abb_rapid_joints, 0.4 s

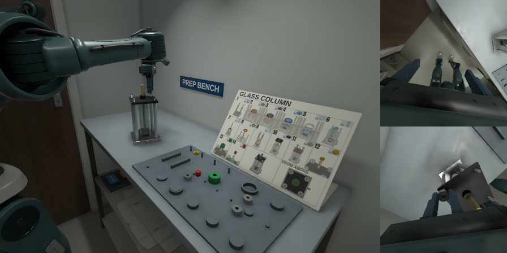R joints 99 36 -95 67 -84 93 -73, 577 -254 233, 0 0 -100, -97 -24 0, 26. L joints 109 39 -82 108 -70 104 -107, 393 137 338, 0 0 -100, 0 -100 0, 110. Torso joints 490. Base. Camera -299 -676 412, 91 22 -36, 25 -97 3
T_ROB_R: MoveAbsJ [98.7,35.5,-94.9,67.0,-83.5,93.0,-72.8], vmax, fine, tool0;
T_ROB_R: g_MoveTo 25.8;
T_ROB_L: MoveAbsJ [108.5,39.0,-81.8,108.2,-69.6,103.8,-107.2], vmax, fine, tool0;
T_ROB_L: g_MoveTo 110.0;
Set_torso [489.8];
Set_base [0.0,0.0,0.0];

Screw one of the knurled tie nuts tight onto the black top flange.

T_ROB_R: MoveAbsJ [98.8,35.7,-96.9,67.6,-82.7,91.2,-72.6], vmax, fine, tool0;
T_ROB_R: g_MoveTo 0.2;
Set_base [-0.1,0.0,0.0];
